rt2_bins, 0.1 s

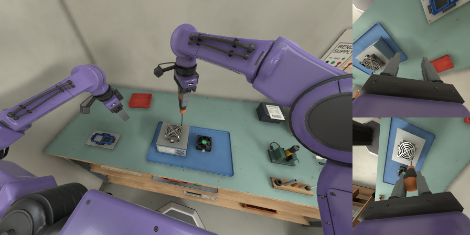R 499 101 301, -1 1 -100, 81 58 0, 29. L 430 366 213, 17 -12 -98, 57 82 0, 56. Base. Head 16 50. Camera 124 22 647, 62 18 -77, 28 -96 0

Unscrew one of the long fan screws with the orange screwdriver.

0 128 128 126 128 128 150 205 128 128 128 128 128 128 102 128 128 128 128 128
